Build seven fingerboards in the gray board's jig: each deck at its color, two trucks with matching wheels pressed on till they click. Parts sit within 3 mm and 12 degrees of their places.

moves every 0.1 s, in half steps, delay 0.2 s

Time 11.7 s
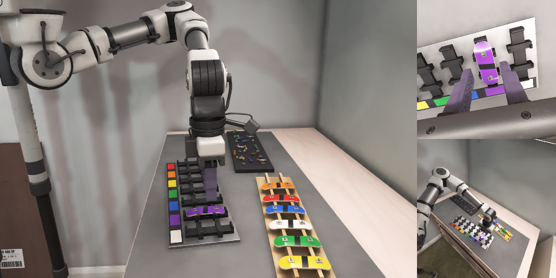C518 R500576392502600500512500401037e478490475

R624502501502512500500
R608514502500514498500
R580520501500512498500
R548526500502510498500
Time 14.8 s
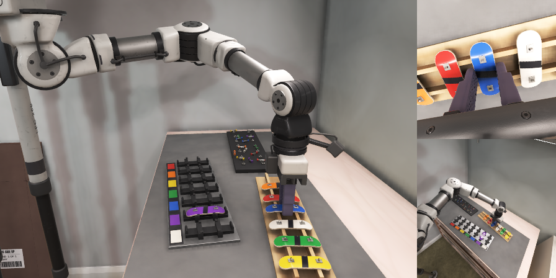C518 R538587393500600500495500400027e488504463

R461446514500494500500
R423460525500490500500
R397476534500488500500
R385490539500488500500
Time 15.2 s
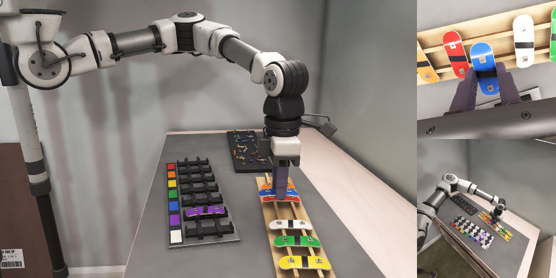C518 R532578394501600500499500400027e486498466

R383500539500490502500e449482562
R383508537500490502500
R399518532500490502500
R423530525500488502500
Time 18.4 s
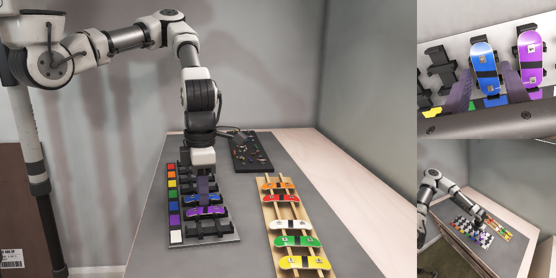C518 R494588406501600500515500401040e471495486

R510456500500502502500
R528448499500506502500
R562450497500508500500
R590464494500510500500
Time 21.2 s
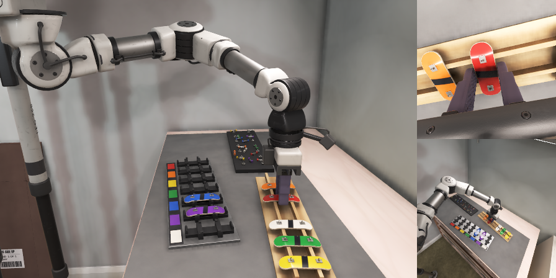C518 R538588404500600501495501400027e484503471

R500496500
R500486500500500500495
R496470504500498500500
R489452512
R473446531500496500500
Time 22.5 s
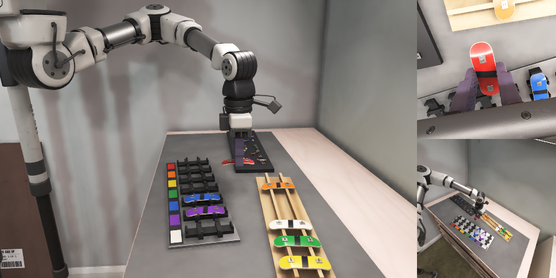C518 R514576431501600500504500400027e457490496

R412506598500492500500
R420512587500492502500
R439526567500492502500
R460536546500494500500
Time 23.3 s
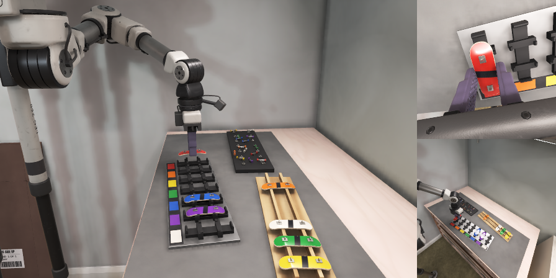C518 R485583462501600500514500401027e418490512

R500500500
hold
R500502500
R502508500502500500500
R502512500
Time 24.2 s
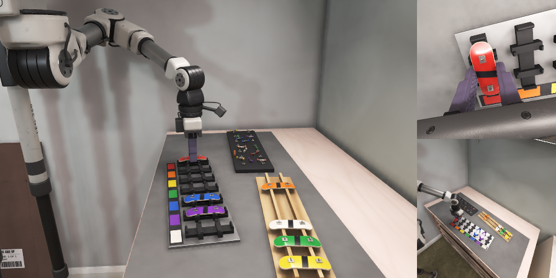C518 R486587462501600501514501401027e420491512

hold
hold
R500500500500500500513
hold
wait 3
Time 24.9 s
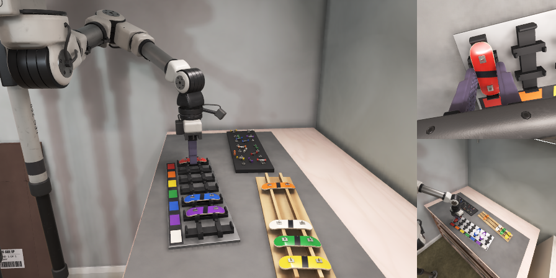C518 R486588462500600501514501401027e420492512

hold
R500496500
R500484500
R504468498500500500497
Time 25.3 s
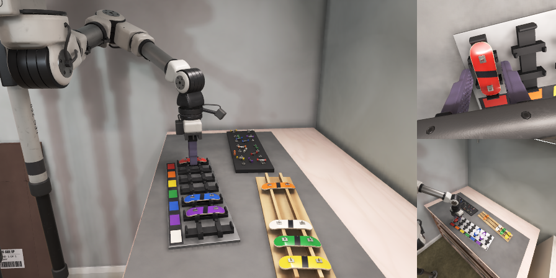C518 R486588462500600501514501401040e420492512

R514448489
R533442473500502502500
R566454447500504502500
R589474428498504500500
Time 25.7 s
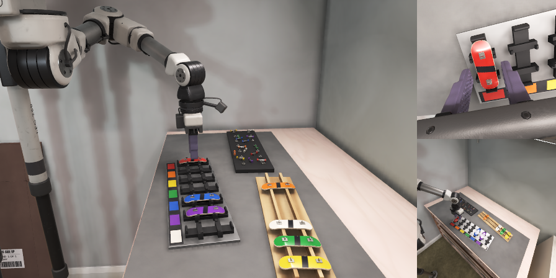C518 R487582462501600501515501401037e420488511

R601488418498504500500
R601496418500504500500
R601500418500504498500
R601502418498504498500
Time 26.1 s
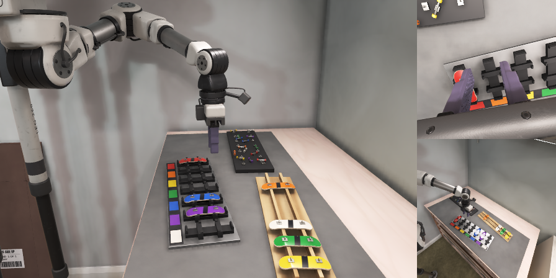C518 R504575448500600500512500401037e440488505

R601502418498504498500
R595504422500504498500
R581510435500504498500
R564518449500504500500
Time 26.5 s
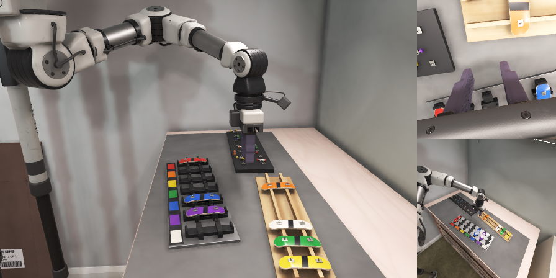C518 R525575431500600499509499400037e463492492

R541524470500504498500
R519522485
R508512496498502498500
hold
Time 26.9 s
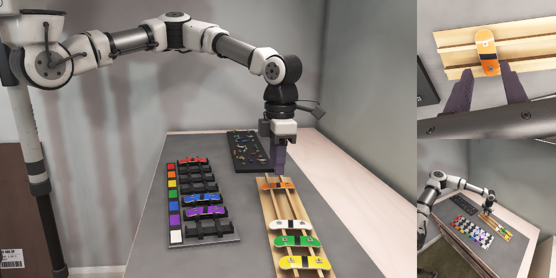C518 R539578420500600500506500400037e476497481

R500500502500500500500
hold
R500506500
R500518500
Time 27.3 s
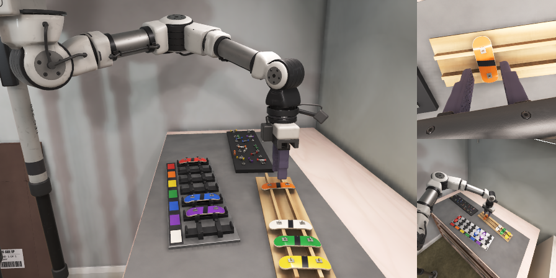C518 R540580419500600499505499400037e477498480

R500530500502500500500
R500534500
R500528500
R500520500
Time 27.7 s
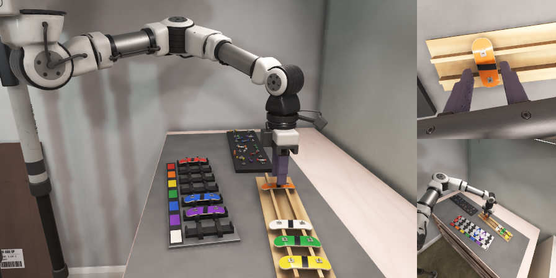C518 R540584419500600500505500400037e477500480

R500514500500500500485
R500508500
hold
hold
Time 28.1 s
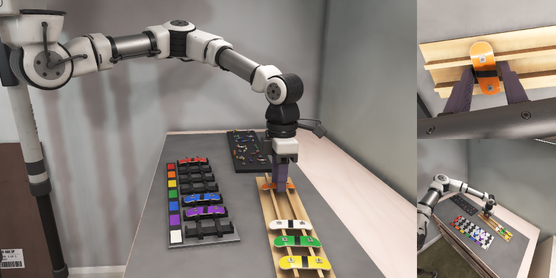C518 R540588419500600500505500400037e478502479

hold
hold
R500496500
R500486500
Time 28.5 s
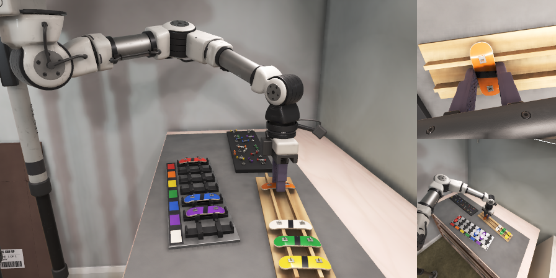C518 R540588419500600500505500400027e478502479

R496472502
R488454506
R471446517500498500500
R437454537500496500500
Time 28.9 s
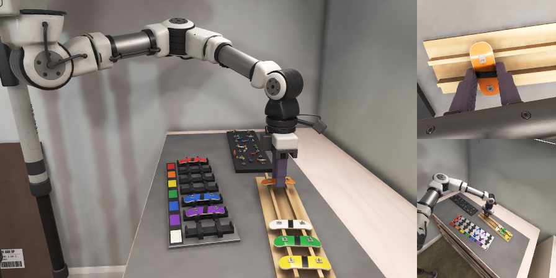C518 R539584420501600500505500400027e478501480

R408472554500494502500
R394488560
R392498560500496502500e409482568
R390502561500494500500
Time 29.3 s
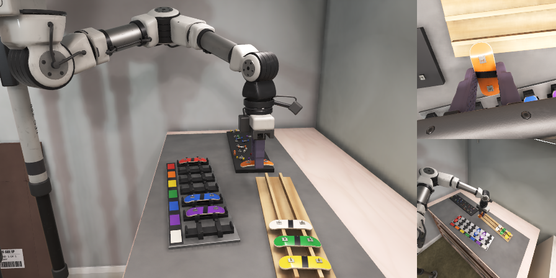C518 R522576429501600500508500400027e463491492

R390502561
R392504560500496502500
R404514556500496502500
R426530543500494502500
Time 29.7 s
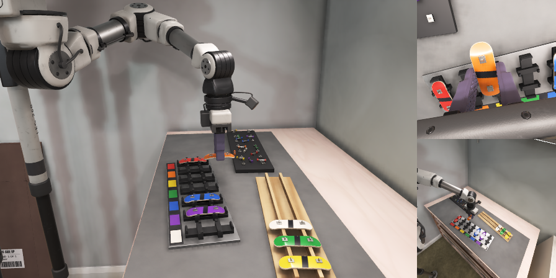C518 R502576440501600500511500401027e447488502

R451536526
R476534511
R494524502500498500500
R500512500
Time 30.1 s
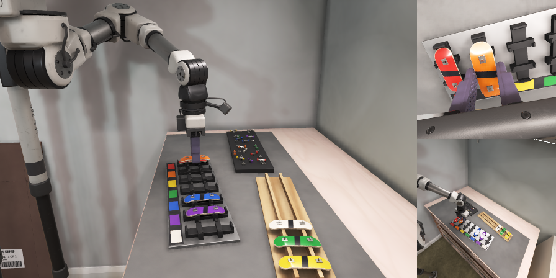C518 R488582448500600500514500401027e431488508

hold
hold
R500508502
R502518502
R502520500
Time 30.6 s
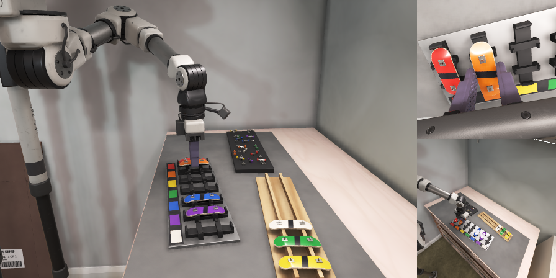C518 R488584448500600500515500401027e431489509

R502514500
R500510500
R500508500
R500506500
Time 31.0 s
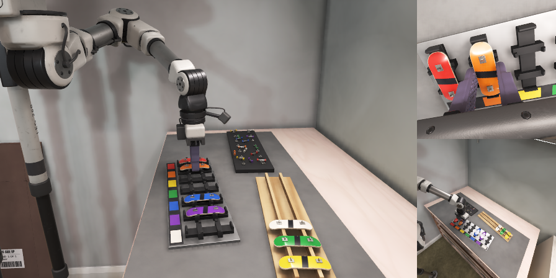C518 R488587448500600500515500401027e432491509

hold
hold
R500500500
hold
hold
hold
R500500500500500500513
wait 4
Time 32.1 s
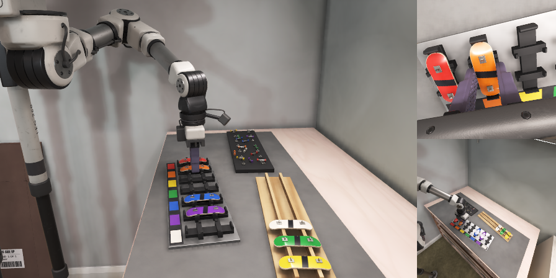C518 R488588448500600500515500401027e433492509

hold
R500496500
R500484500
R504468496500500500497
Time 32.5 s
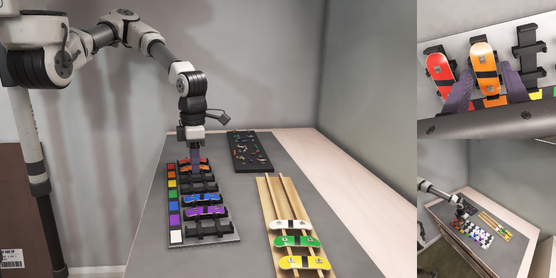C518 R488588448500600500515500401040e433492509

R509448486500502500500
R525442465500504500500
R549452432500506500500
R568470403500508500500
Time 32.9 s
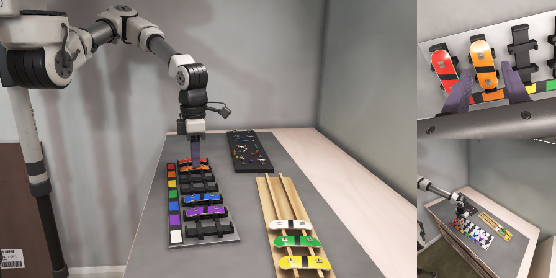C518 R489582447500600500515500401040e432488508

R576488391500508500500
R575498389500508500500
R575500389500508500500
R577500389500508500500
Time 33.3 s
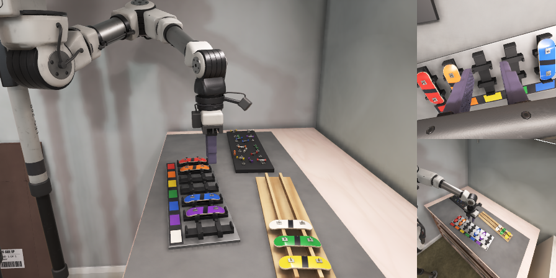C518 R501575429500600500510500400037e452487499

R578500389500506500500
R578500389498506498500
R578500389498508498500
R574504397500508498500
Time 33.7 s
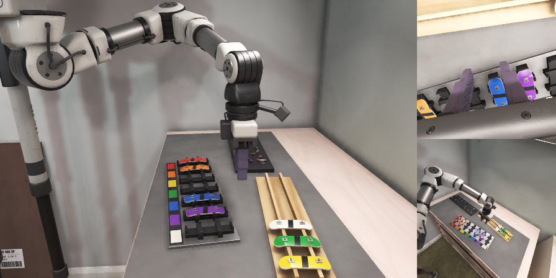C518 R518575406500600501504501400037e474491480

R562510411500508498500
R547518434500508498500
R530524459
R517522479500504500500
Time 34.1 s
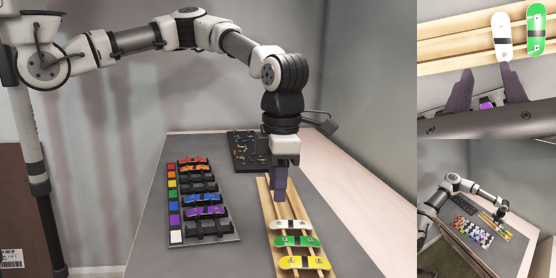C518 R533576384500600500499500400037e488496460

R508512494
hold
hold
hold
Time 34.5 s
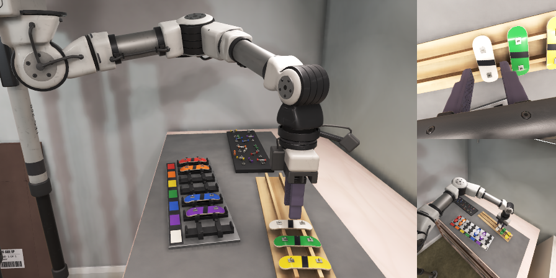C518 R537580378500600501495501400037e492500453

R500514500498500498500
R500528502
R498534502
R500532500
